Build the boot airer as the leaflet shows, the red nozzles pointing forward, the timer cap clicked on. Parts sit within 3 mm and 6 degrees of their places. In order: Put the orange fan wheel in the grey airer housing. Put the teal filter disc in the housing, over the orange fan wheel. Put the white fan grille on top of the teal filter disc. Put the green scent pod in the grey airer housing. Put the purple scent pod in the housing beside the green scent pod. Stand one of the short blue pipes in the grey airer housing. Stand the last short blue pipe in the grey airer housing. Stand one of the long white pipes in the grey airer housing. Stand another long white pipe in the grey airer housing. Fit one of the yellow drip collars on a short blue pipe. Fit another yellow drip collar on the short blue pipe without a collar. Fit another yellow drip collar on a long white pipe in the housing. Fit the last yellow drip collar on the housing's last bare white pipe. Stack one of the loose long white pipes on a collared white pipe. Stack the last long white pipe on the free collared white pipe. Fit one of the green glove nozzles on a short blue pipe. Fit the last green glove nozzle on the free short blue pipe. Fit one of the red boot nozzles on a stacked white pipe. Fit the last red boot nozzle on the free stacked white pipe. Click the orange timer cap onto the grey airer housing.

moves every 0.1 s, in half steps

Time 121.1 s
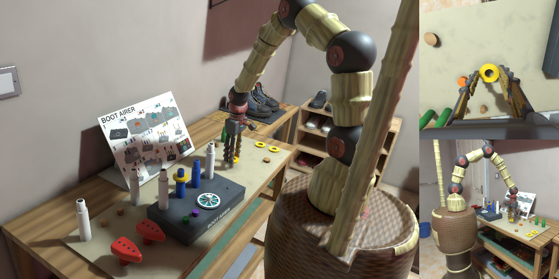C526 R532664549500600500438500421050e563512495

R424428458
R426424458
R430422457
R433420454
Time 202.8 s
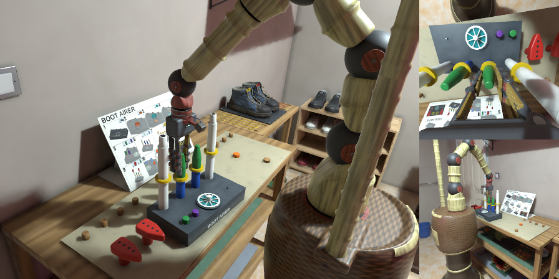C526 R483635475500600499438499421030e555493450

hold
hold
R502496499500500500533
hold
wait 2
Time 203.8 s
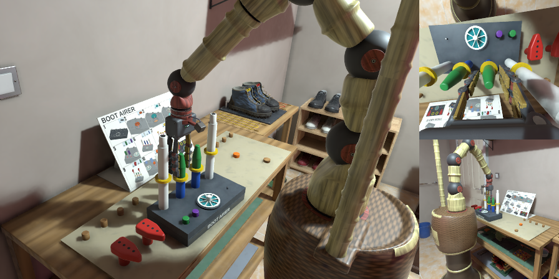C526 R482635474500600499438499421057e554494450

hold
hold
R503490501
R503478501
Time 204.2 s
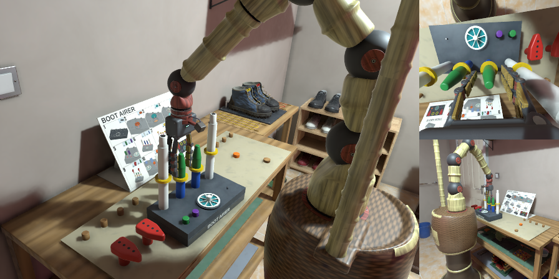C526 R482634474500600499438499421064e555493450

R503458501
R504438500
R504416500
R503396501
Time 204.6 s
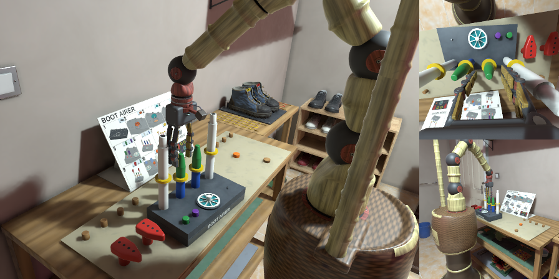C526 R483623474499600499438499421064e561489447

R505388497
R515390490
R529404474500498500500
R546422454
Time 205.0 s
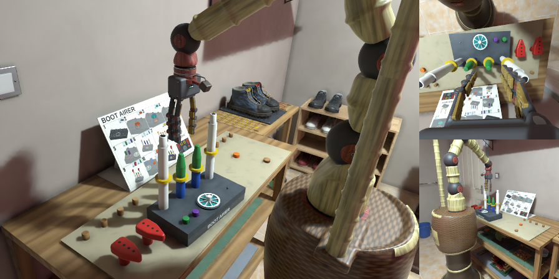C526 R485601472499600499439498421064e574483442

R553446436499496498500
R551478424
R537514420499496498500
R519548420
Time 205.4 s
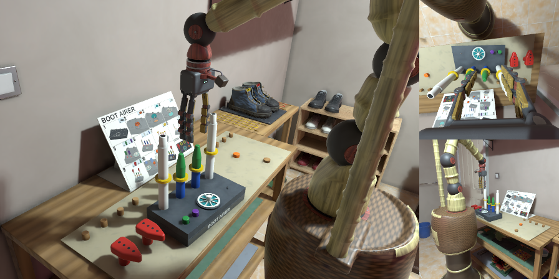C526 R495596457499600499440499420064e586480437

R499570424499496498500
R483584432499496498500
R468590442500496500500
R456592451498496501500
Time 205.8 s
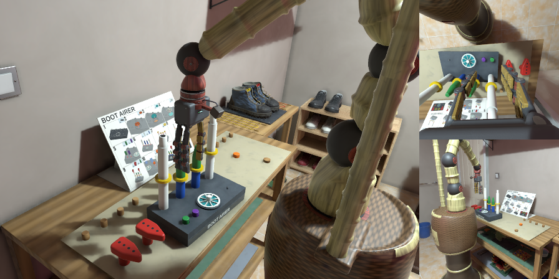C526 R491612443501600500443501418064e576483436

R447590460498496501500
R438588467499496503500
R430586474499496503500
R425582481
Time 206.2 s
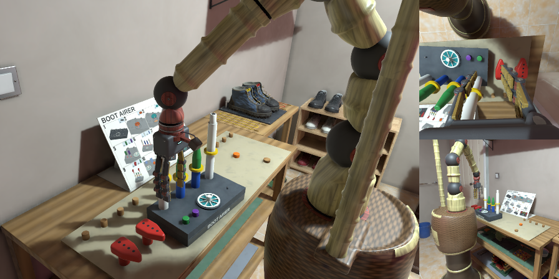C526 R478631435501600500445501417064e555492435

R426580487499498503500
R433574492499498503500
R451566496499498503500
R470556500
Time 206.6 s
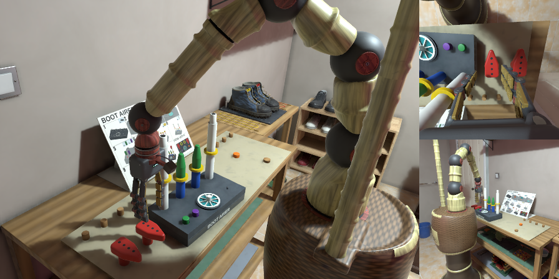C526 R464647433501600500446501416064e537503434

R489542501
R498524501
R501510502
hold
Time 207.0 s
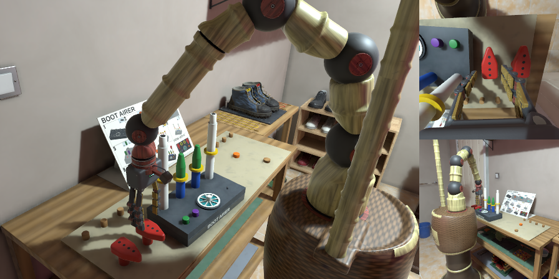C526 R462653433500600500446500416064e533507434

hold
hold
hold
R502508499
R499522498
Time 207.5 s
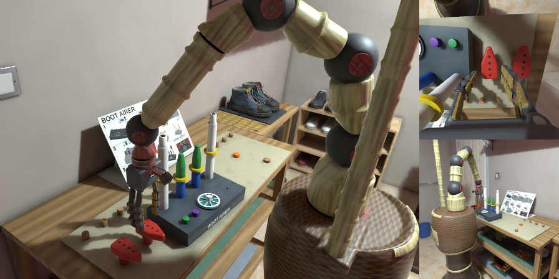C526 R462654433500600500446500416064e532507434

R499532498
R500532500
R504524500
R504512500
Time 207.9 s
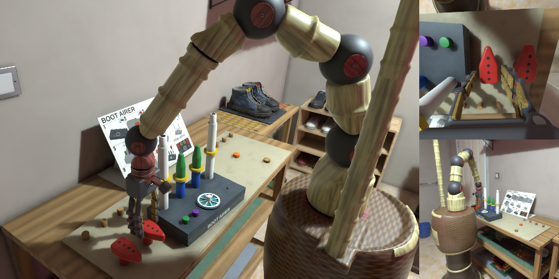C526 R461661433500600500446500416064e528511434

R503502501
hold
hold
hold
R504496500500502500472
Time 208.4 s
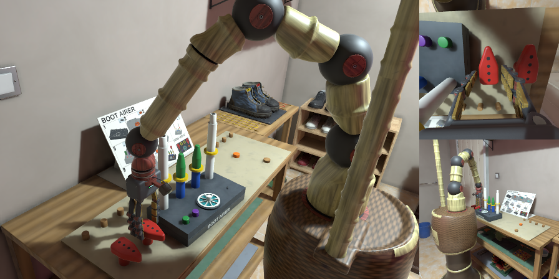C526 R461662433500600500446500416064e528512434

hold
hold
hold
hold
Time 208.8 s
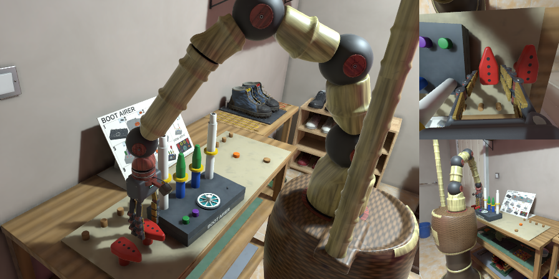C526 R461662433500600500445500416056e528512434

hold
hold
hold
hold
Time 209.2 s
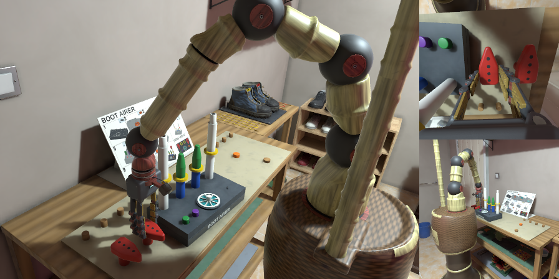C526 R461662433500600500445500416049e528512434

hold
R503490501
R503478501
R503458501
R503438501
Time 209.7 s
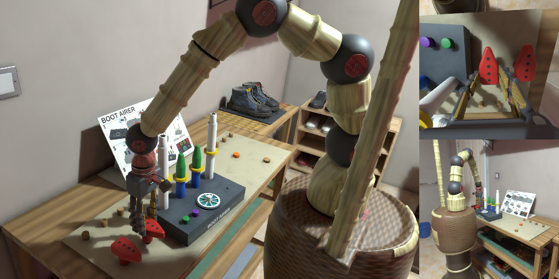C526 R461658433500600500445500416049e530509434

R503418501
R501400502500502500500
R502392504
R502388508502504499500
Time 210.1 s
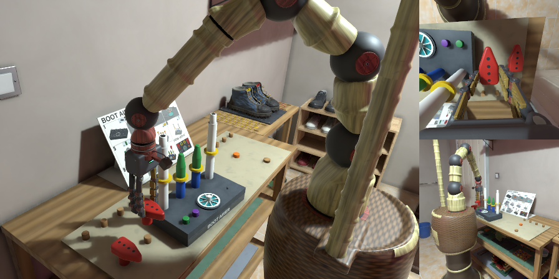C526 R461639433499600500445500417049e540500434

R503386510
R501386511500504500500
R501386515499506498500
R502388517499506498500
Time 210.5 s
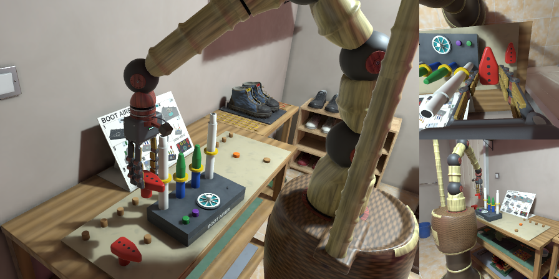C526 R462616436499600500442500418049e551491435

R501388520500504500500
R503388523502504499500
R504392525502504499500
R503398528500504500500
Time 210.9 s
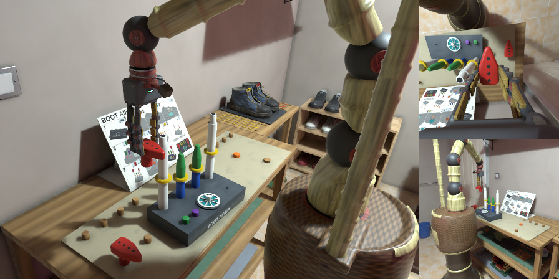C526 R462596439500600500440500420049e560486436

R503412528
R503430528
R504454525501502497500
R502478521
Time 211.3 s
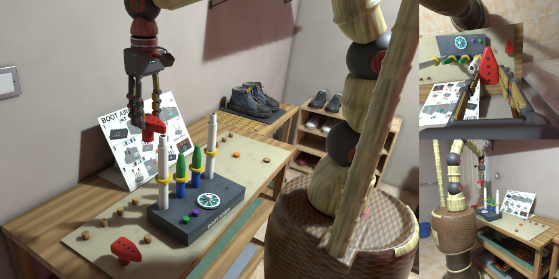C526 R462579446500600500439500421049e564484437

R503496514
R504506507
R505504502
hold
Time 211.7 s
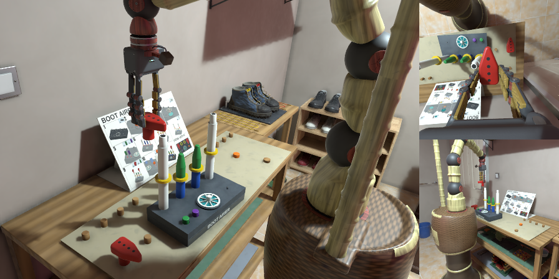C526 R462580448501600500438501421049e563484438

hold
hold
R503498501
hold
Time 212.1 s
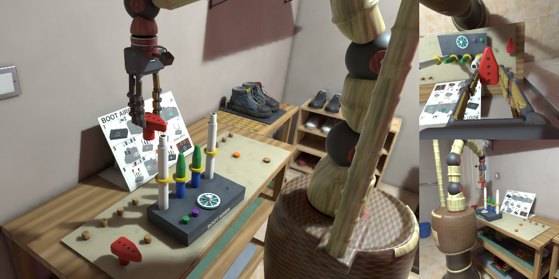C526 R462580448500600500438501421049e563484438

hold
hold
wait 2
R509496509
R517496520
